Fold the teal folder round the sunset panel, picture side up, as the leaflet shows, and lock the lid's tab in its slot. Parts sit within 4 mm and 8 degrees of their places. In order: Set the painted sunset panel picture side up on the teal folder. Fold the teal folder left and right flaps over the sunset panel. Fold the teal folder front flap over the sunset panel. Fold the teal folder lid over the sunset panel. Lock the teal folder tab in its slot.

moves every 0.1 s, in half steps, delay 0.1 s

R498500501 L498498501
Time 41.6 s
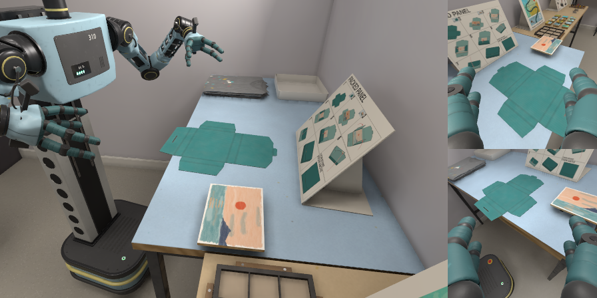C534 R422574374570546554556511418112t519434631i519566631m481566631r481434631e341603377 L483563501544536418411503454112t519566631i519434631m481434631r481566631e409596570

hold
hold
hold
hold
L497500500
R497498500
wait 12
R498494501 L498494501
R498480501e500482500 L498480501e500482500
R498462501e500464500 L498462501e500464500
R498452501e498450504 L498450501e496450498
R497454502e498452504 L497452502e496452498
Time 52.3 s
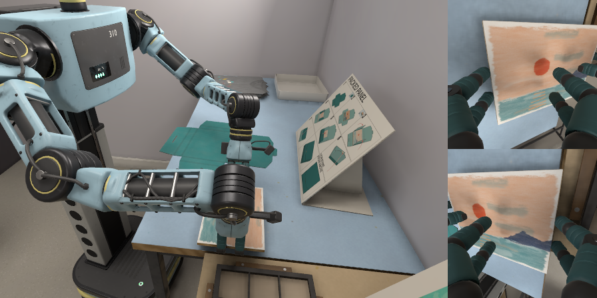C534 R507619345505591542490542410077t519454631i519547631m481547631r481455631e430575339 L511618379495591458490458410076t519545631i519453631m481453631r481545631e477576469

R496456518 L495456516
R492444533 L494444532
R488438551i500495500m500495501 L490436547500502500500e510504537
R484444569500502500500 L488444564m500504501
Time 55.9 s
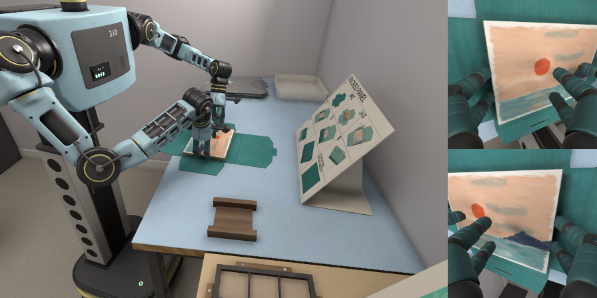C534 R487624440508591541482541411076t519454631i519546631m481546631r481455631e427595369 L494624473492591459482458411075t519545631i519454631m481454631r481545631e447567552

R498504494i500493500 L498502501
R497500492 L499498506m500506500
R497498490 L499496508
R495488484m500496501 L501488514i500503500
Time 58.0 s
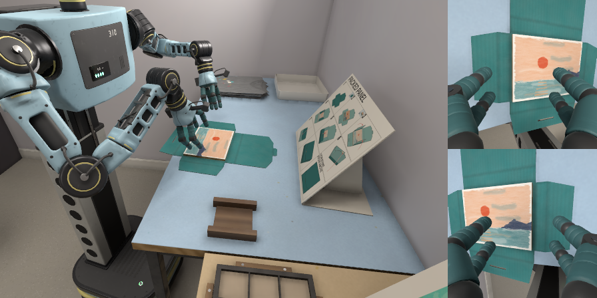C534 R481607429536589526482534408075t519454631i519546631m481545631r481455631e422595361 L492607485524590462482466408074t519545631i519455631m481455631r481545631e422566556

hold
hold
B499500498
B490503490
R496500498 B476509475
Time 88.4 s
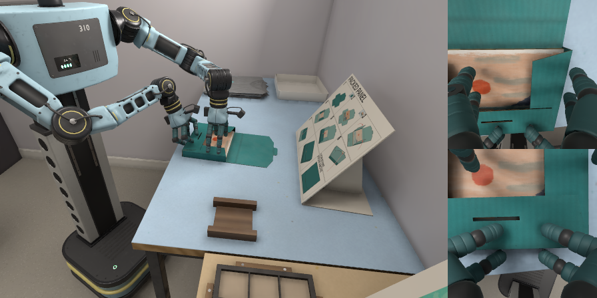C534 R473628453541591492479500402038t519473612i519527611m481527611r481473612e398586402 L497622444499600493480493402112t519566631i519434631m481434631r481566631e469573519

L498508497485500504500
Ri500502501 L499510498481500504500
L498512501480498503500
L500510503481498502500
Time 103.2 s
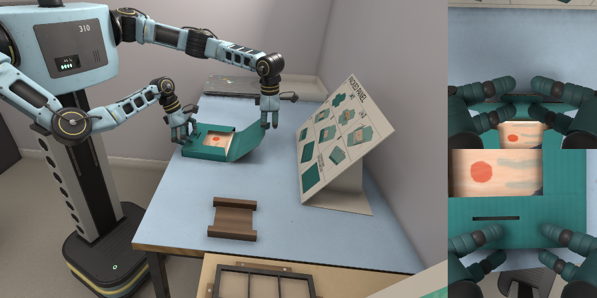C534 R472628453541591491479500402038t518473611i519527611m481527611r481473612e397587402 L543610446510599498481500402013t519515607i519486607m481486607r481514607e478551497

L479520506499500496500i500497502
Rt500498502 L482514506498500484500
L482506506495500466500
L484502505491500454500m500499501
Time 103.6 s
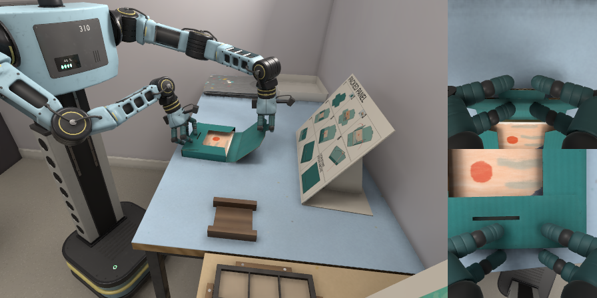C534 R472628453541591491479500402038t518473611i519527612m481527611r481473612e397587402 L541613446514599497481500402017t519517609i519484609m481484609r481516609e478553500

Rt501497502 L485500504489500448500m500498501
L487500502489500448500
L488500501490500450500
L488500501490500450500r500501501
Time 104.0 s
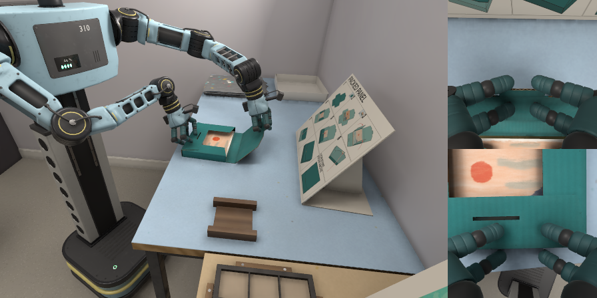C534 R472628453541591492479500402038t518473612i519527612m481527611r481473612e397587402 L540612447540591493481500402017t519517609i519484609m481484609r481517609e477555514

L487500502489500448500
Rt500497502i500503502 L487500502490500450500
L484502502490502453500t500500499i500498501m500501500
L483504500490502460500
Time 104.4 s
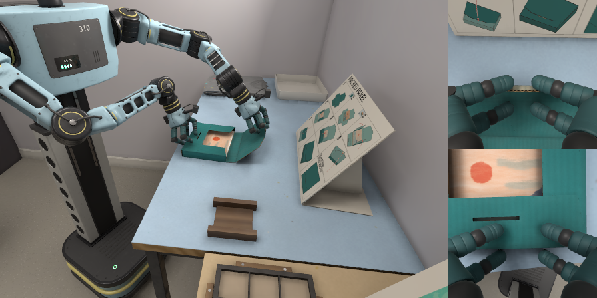C534 R472628453541591492479500402039t519472612i519527612m481527611r481473612e397587402 L539611447563577489481501402017t519517609i519484609m481483609r481517609e475557522

Rt500498501 L484504502493502470500r500499500
L487504500496500481500
L492502499497500490500i500499501
L497500500500500500500
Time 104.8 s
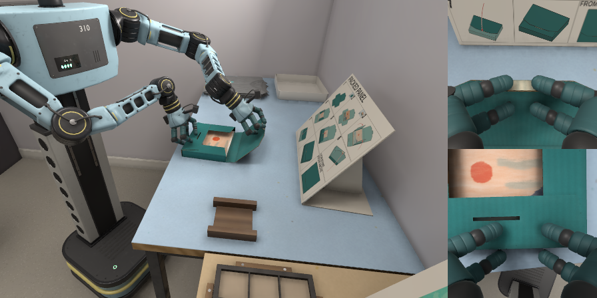C534 R472628453541591491479500402040t519472612i519527612m481527611r481473612e398587402 L537612447574566485481500402018t519517609i519483609m481484609r481517609e474559526

L502496499502500513500
L504486499505500524500t500500501
Rt499499500 L504470499507500532500
L504456499507500540500i500501500
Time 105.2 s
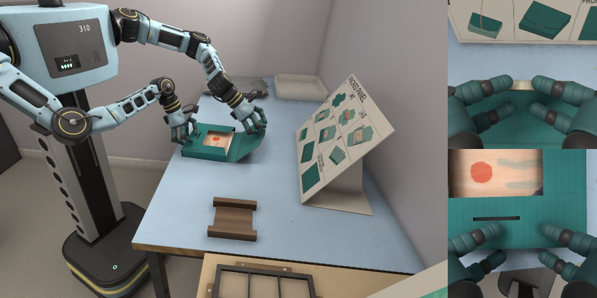C534 R472628453541591491479500402040t519472612i519527612m481527611r481473612e398587402 L538611447569571487481500402018t519517609i519482610m481484609r481516609e474558525

L506446498509500546500
L505450496507500540500
L502464496503500528500
hold
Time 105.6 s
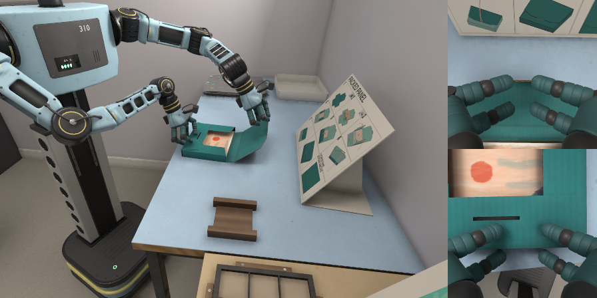C534 R472628453541591491479500402038t518473611i519527612m481527611r481473612e398587402 L539604447552585490481500402017t519517609i519483610m481484609r481516609e476554522

L499492498501500504500
hold
hold
L509496476t500505500i500495500m500494500r500506500e505494474
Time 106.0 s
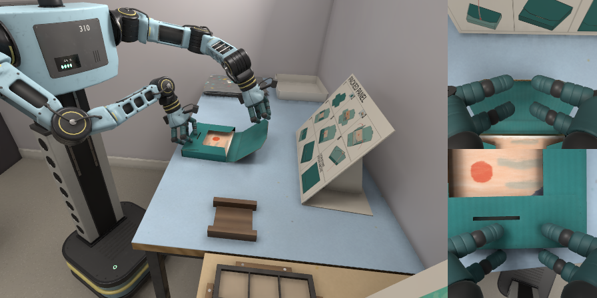C534 R472628453541591491479500402038t518473611i519527612m481527611r481473612e397587402 L538603447549587490481500402017t519517609i519483610m481484609r481516609e477552520

L520490453499500496500t500515506i500485506m500484506r500516506
L529486429t500524517i500473520m500473521r500527521
Rt501497502 L534486422498500494500t500534520i500466520m500466520r500534520
L533494433499500496500m500474514r500526514
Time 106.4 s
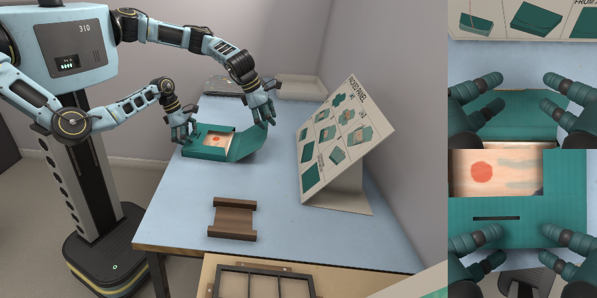C534 R472628453541591491479500402038t518473611i519527612m481527611r481473612e397587402 L542601440550586490481500402054t519535621i519466622m481465622r481535622e478552514

L528506454499500498500i500481505m500481505r500519505
L521528474501500504500t500507501
L512542489503500510500
L493530498m500499500
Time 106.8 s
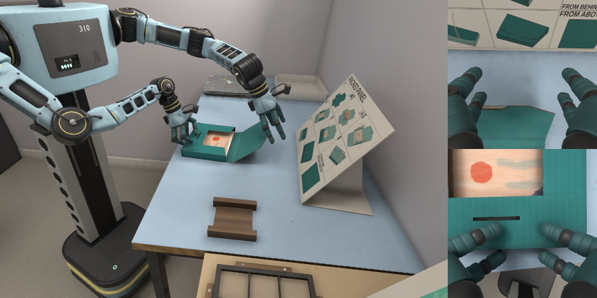C534 R472628453541591491479500402039t519472612i519527612m481527611r481473612e398587402 L546603433549587490481500402099t519557631i519442631m481442631r481558631e478552503

L474506505
L456478508
Rt499499500 L446462511
L438456511500500503500
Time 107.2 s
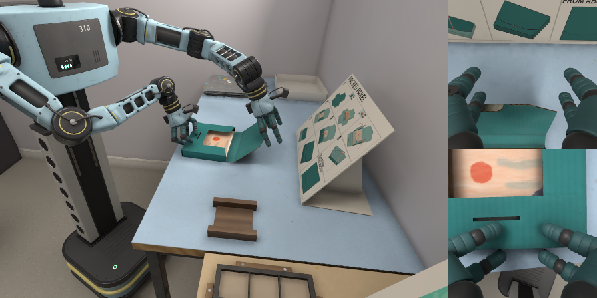C534 R472628453541591491479500402039t519472612i519527612m481527611r481473612e398587402 L543604433547588491481500402102t519559631i519441631m481442631r481559631e478552503

L434456512501500504500m500499500
L425460513500500507500
L416464515502498509500
L416470518498488511500
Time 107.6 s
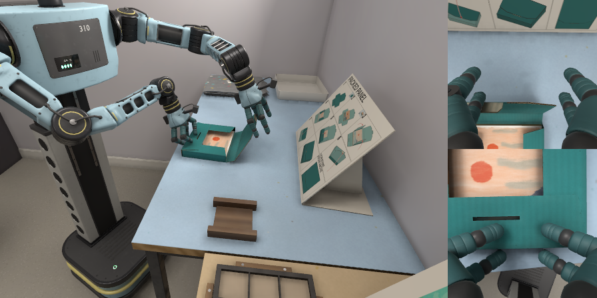C534 R472628453541591491479500402038t518473611i519527612m481527611r481473612e398587402 L532597435545589491480500402102t519559631i519441631m481441631r481559631e478550510

L422478518494476515500
L433486520484458519500
L444494522478440524500
L457502527475426526500m500501500
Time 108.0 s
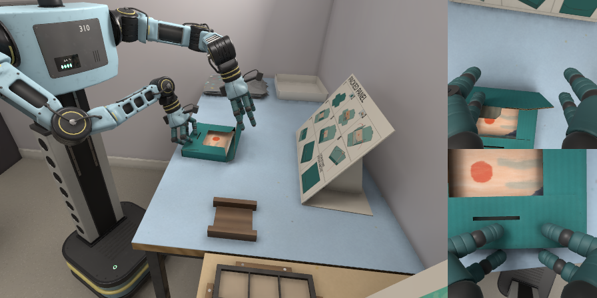C534 R472628453541591491480500402038t518473611i519527612m481527611r481473612e398587402 L520594438540591492494494400102t519559631i519441631m481440631r481559631e478550515

L465512531474416529500
R496508498500500500500t500497502i500502502 L472522533477412529500
R494508499500500497500 L476530538480408530500
R493510500499500496500 L479538543484408532500
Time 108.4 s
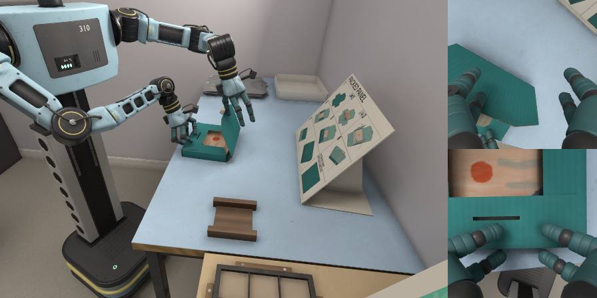C534 R472628453541591491480500402038t517473611i519527612m481527611r481473612e397587402 L515596443528596494540483410102t519559631i519441631m481442631r481559631e477552519

R491510502500500493500 L481544544487408532500
R491510502498500491500 L479552546492408536500
R490510503498498491500i500503501 L481558544496410535500m500499500
R491510502497498492500 L481562542502418536500
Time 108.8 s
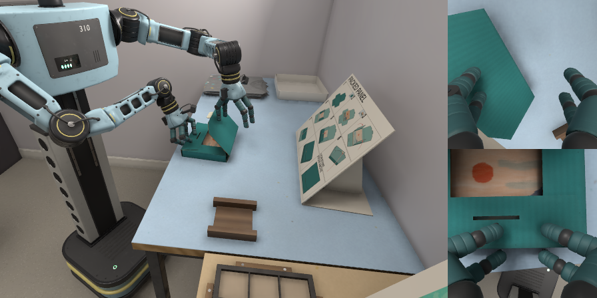C534 R471628453546589491480500402038t517472612i519527612m481527611r481473612e396588401 L512603450512599498581489442102t519559631i519441631m481442631r481559631e476555522

R491510502497498492500 L482562536506430535500
R491510502498500494500 L483562528509450536500m500499500
R491510502498500494500 L485560516510468537500
L483560510511484544500
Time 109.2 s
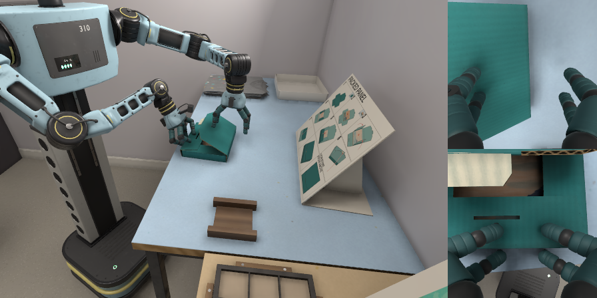C534 R471629453550586490480501402039t518473612i519527612m481527611r481473612e395589400 L509613456492600502597508476102t519559631i519441631m481441631r481559631e475559522

Rt501497501 L479558506512492546500
L472542506507498530500
L466522505502500506500m500501500
L465508506497500490500
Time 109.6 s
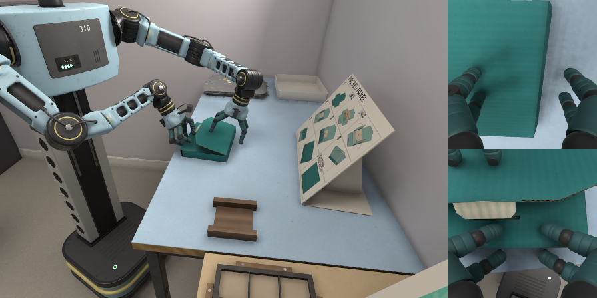C534 R471629453552585490480501402039t518472612i519527612m481527611r481473612e394589399 L505622457470595506593531482101t519559631i519441631m481441631r481559631e475563514

L468502507497500482500
Ri500502501
R494508499500498503500t500498501
hold
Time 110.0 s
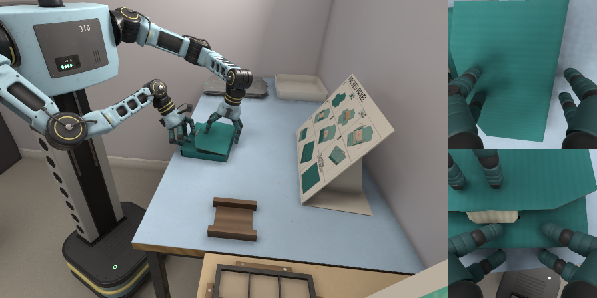C534 R470629453551585490480500402040t519472612i519528612m481527611r481473612e394589399 L501622458477597505595523481101t519559631i519441631m481442631r481559631e473563520

Lm500499500
Rt501499500
L497498500
L496496501499500496500m500499500
Ri500502501 L493492500497500490500
L488488501497500482500
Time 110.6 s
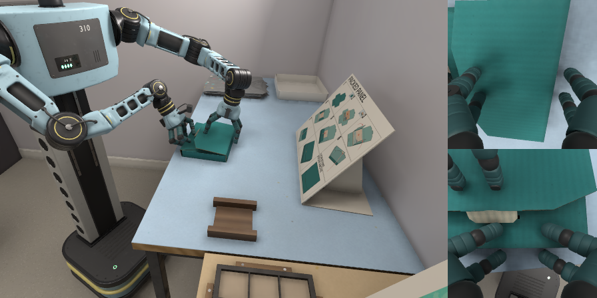C534 R470629453551585490481500402039t519472612i519527612m481527611r481473612e395589399 L501622458478597505596523481101t519559631i519441631m481441631r481559631e473563521

L482486503496500478500
L475486503496500481500
Rt499499500 L471488504496500485500
L471492504498500494500
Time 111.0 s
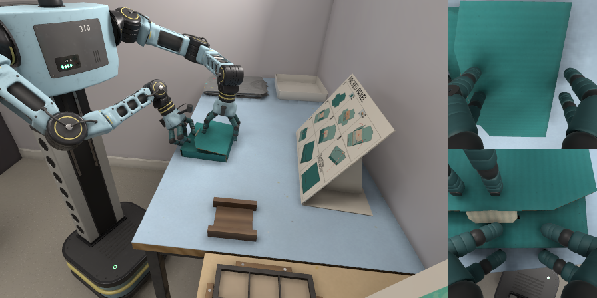C534 R470629453551585490481500402039t520472612i519527611m481527611r481473612e395589399 L499620458488599503597512481101t519559631i519441631m481441631r481559631e472562526

L478498504501500502500
L484502502500500507500
L491506502502500509500
L497506500
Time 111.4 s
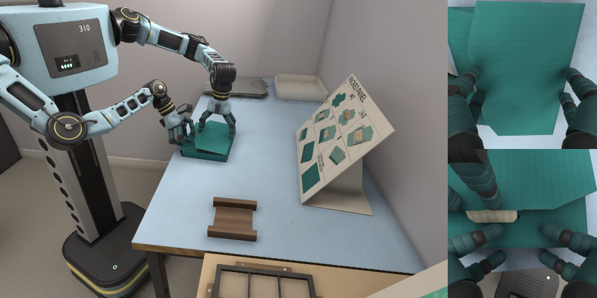C534 R470629453551585490481500402038t519473611i519527611m481527611r481473612e395589399 L496620459490599502598511481101t519559631i519441631m481441631r481559631e472562528

L502504499m500501500
L503502498
L506502498r500499500
Ri500503502 L508502497
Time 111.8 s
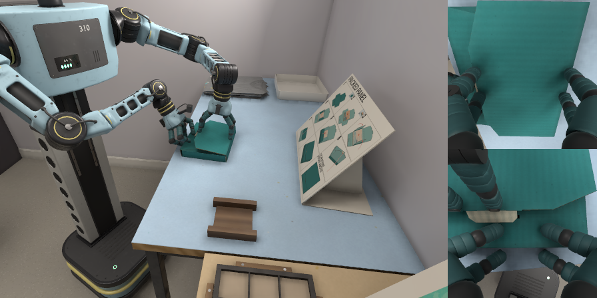C534 R470629453551585490481500402038t519473611i519527611m481527611r481473612e395589399 L496620459487599502597513481102t519559631i519441631m481441631r481559631e472562528

Rt500497501
Rt500497502 L504502499
Li500501500r500501500
hold
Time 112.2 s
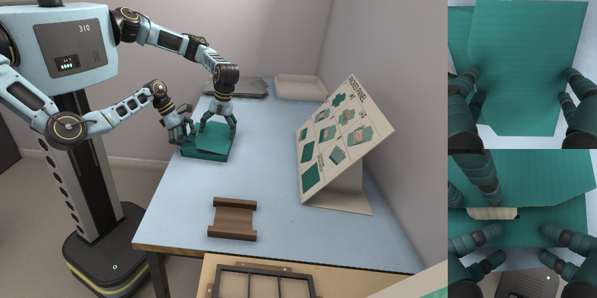C534 R470629453551585490481500402038t519473611i519527611m481527611r481473612e395589399 L497620459487599502597513481102t519558631i519441631m481441631r481558631e472562527

R496508501
Lr500501500
hold
Li500501500
L500504500r500502499
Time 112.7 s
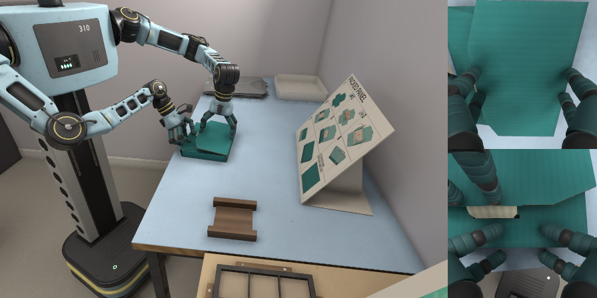C534 R470629453551585490481500402038t519473611i519527611m481527611r481473612e394589399 L497620459487599502597513481101t519558631i519441631m481441631r481558631e472562527

L502504499
L502506499500500497500t500501500
L502506499499500496500t500501501r500502500
Rt500496502 L500506500499500496500
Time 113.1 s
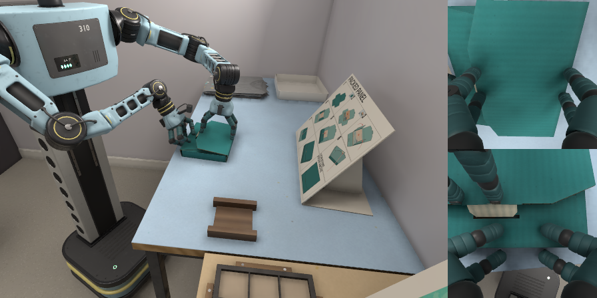C534 R470629453551585490481500402038t519473611i519527611m481527611r481473612e394589399 L497620459488599502597512481101t519559631i519441631m481441631r481559631e472562527

hold
hold
hold
Lt500501500i500502501m500502501r500499501
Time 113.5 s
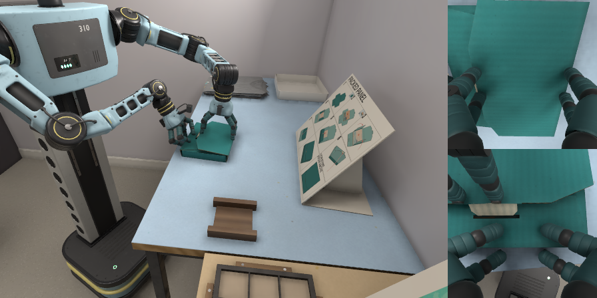C534 R470629453551585490481500402038t519473611i519527611m481527611r481473612e394589399 L497621459490599502598510481102t519559632i519442631m481442631r481559631e472562527

Lr500498501
L497504500499500498500
L496506501499500496500r500498500
L493508500498500494500
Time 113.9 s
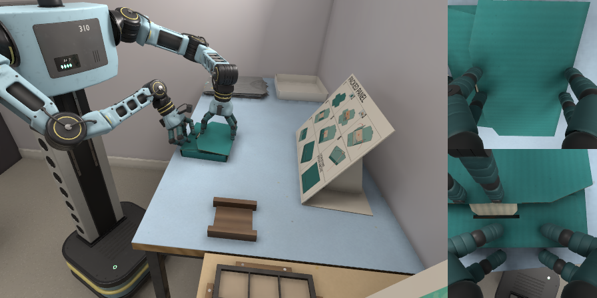C534 R470629453551585490481500402038t519473611i519527611m481527611r481473612e394589399 L497621459491600502598509481101t519560632i519443632m481443632r481559631e472562528

L493508500500500493500
Ri500504502 L491506502
L491506502499502496500
L491506502
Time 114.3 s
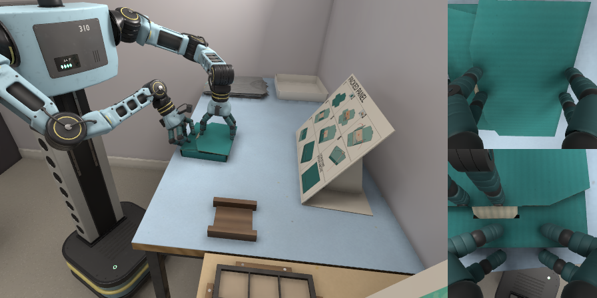C534 R470629453551585490481500402038t519473611i519527611m481527611r481473612e394589399 L497621459495600501598505481101t519560632i519443632m481443632r481559631e471562529

Ri500504503
L496504501500500500500
hold
Rt500496502
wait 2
R498508501
R500508500
R503508500
R504508499
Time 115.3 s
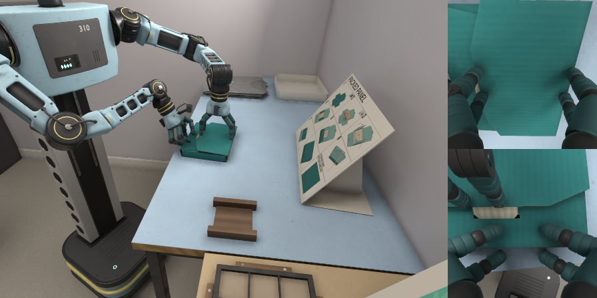C534 R470629453551585490481500402039t519473612i519527612m481527611r481473612e395589399 L496621459496600500598504481101t519561631i519444632m481444632r481559631e471562530

R506508498
R508508497
R508508497
L497504500501500502500
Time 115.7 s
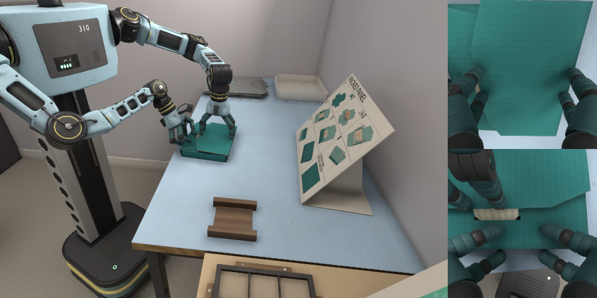C534 R471629453551585490481500402040t519472612i519528612m481527611r481473612e395589400 L496621459495600500598505481101t519561631i519444632m481445632r481559631e471562530

R505508496i500503502
hold
Rt500497501
hold
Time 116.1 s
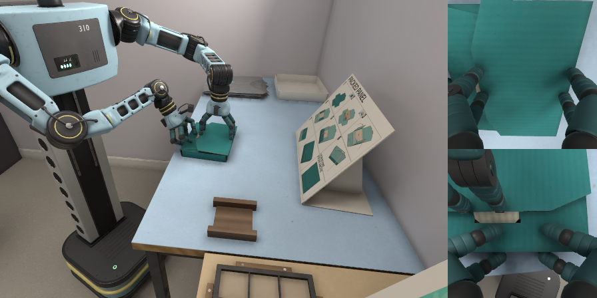C534 R472629453551585490481500402040t519472612i519528612m481527611r481473612e395589400 L496621459495600501598505481101t519562631i519444632m481445632r481559631e471563529

hold
Ri500503501 L500502500499500496500
L503498500500500493500
Rt500498500i500502501 L510498497500500493500
L519500496t500499500
Rm500501500 L525506497501500504500i500501500
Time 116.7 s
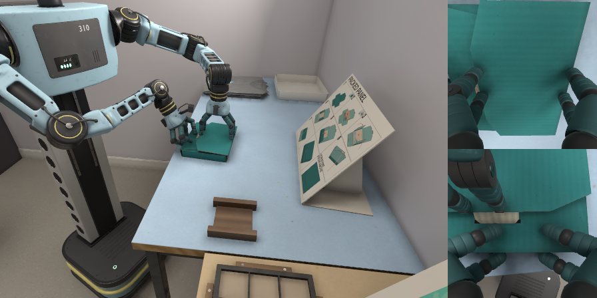C534 R472629453551585490481500402040t519472612i519528612m481527611r481473612e395589400 L496621459497600501598503481101t519561632i519444632m481443632r481558631e471562530

Rm500501501 L526510495501500512500i500501500
L518512497503500518500i500501500m500501500
L509512496504500519500
L499508498504500515500i500501500
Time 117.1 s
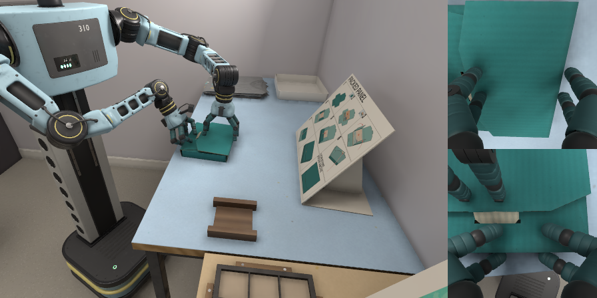C534 R472629453551585490481500402040t519472612i519528612m481527611r481473611e395589400 L500622458492600501598508481101t519560632i519443631m481442632r481558631e472563526

R502508496 L493506500i500502500m500502500
R503508498t500498500 L491502502501500504500
R505508496t500499500
R506508495r500499501 L493500500t500500499i500497499m500498499r500499500
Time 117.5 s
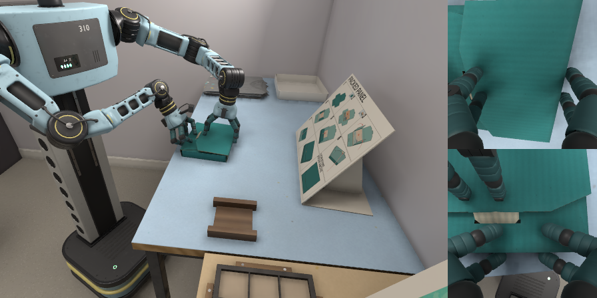C534 R472629453551585490481500402039t519472612i519528612m481527611r481473611e395589400 L500623458486599503597515481100t519560632i519444631m481443631r481559631e472563524

R508508497i500501500 Lt500498500i500497500
R508508497m500502501 Lt500499500m500498500
R506508495 L496500498t500498500
Lr500498501
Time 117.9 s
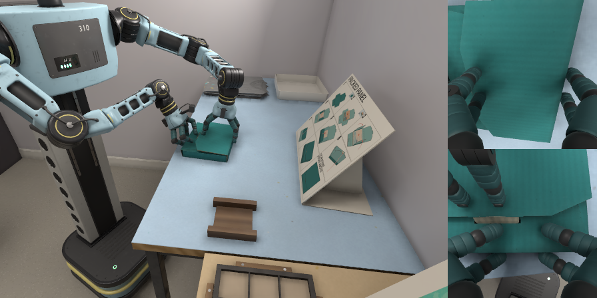C534 R473629453551585490481500402039t519472612i519528612m481527611r481473611e396588400 L499623458485599503597515481102t519560631i519442631m481442631r481560631e472563525

hold
L497500500t500497500r500497501
Lt500497501
Rm500502502
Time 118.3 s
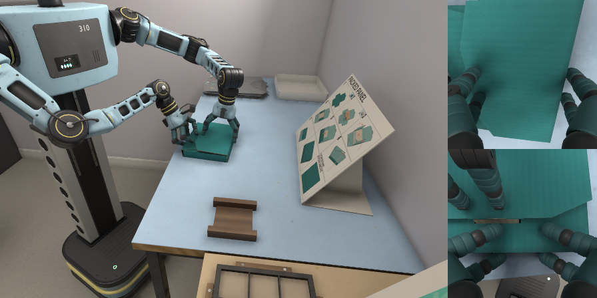C534 R473629453551586490481500402039t519472612i519528612m481527611r481473611e396588400 L499623458485599503597515481103t519560630i519441631m481441631r481560631e472564525

Lr500496501
Lt500497501
hold
Lt500496501
R499500498r500498501 L499500498r500495502
Ri500501500
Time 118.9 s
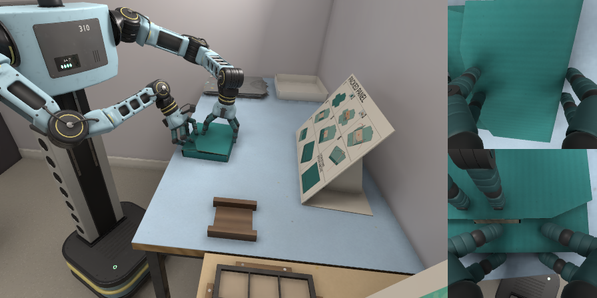C534 R473629453551586490481500402039t519472612i519528612m481527612r481473611e396588400 L499623459485599503597515481102t519560631i519441631m481441631r481560631e472563525

hold
Lr500496501
hold
R499502498r500498501 Li500501500m500501500
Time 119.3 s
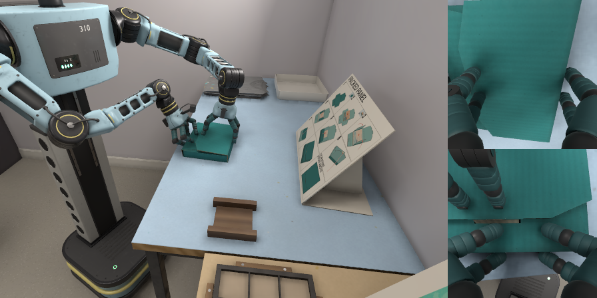C534 R473629453551586490481500402039t519472612i519528612m481527612r481473612e396588400 L499623458485599503597515481102t519559631i519441631m481441631r481559632e472563525

R500508497t500499499 L496500501
Rm500503501 Lt499497501
R500510497
Rt500499500 Lr500496500
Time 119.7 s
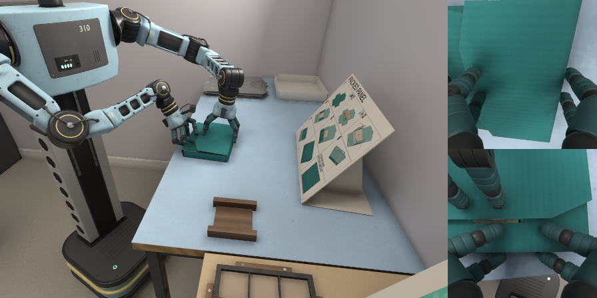C534 R473629453551586490481500402038t519473611i519527611m481527612r481473612e396588400 L499623458485599503597515481101t518559631i519441631m481441631r481559631e472563525

hold
Rt500499501
L497500500t500497501
Rm500503500
R502508499i500502501
L494500499t501497500
R503508498t500498501 L493502500499500498500
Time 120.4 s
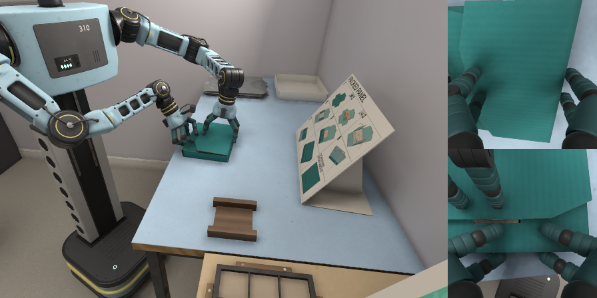C534 R473629453551585490481500402037t519473611i519527611m481528612r481473612e396588400 L499623459485599503597515481101t518559631i519441631m481441631r481559631e472563525

L491502502r500495502
L493502500500500497500t500496501
Li500499500m500499500
Rt500498502i500502502r500499501
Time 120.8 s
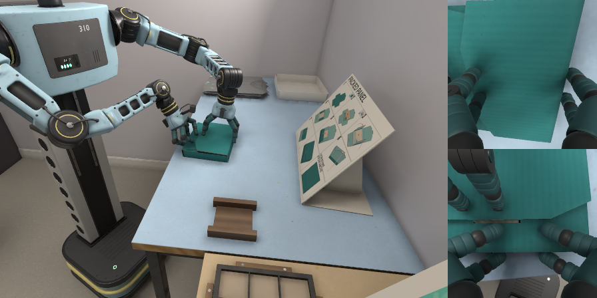C534 R473629453551586490481500402038t519473611i519527611m481528612r481473612e396588400 L499623459486599503597514481102t519560630i519442631m481442631r481561631e472563525

Lt500494502r500493502
Rm500502500 Lr500492502
hold
Rt500497502i500503502
R503506498 Lt500493502r500492502
Lr500491502
R506504498
Lt499493501
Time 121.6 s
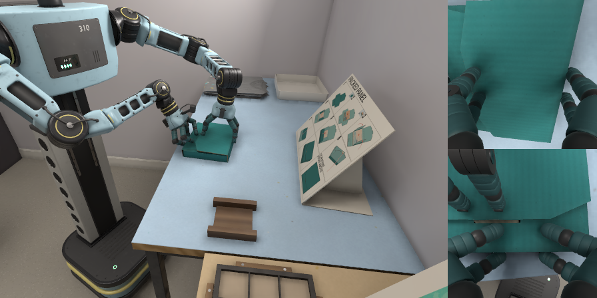C534 R473629453551585490481500402038t519473611i519527611m481528612r481473612e396588400 L499623459487599503597513481103t519560631i519441631m481441631r481560631e472563525

R508504497 Lm500501500r500491502
hold
Rt500496502 Lt500492502r500490502
Li500501500
